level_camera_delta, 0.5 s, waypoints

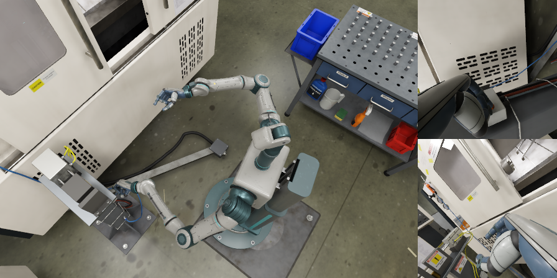R -187 1056 676, -56 19 -81, -82 1 57, 19, tips 15 21 122, 15 74 123, 7 36 86, -8 32 78, -19 32 70. L -454 1455 345, -68 50 -53, 61 0 -79, 0, tips 21 -45 80, 18 -50 119, 6 -37 89, -9 -31 78, -20 -32 71. Camera 2066, 4 90 43, 100 -4 0

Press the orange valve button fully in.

R500500500500500500501t500500500i500500500m500500500r500500500l500500500 L544490548500500500500t500500500i500500500m500501499r501500500l501499500
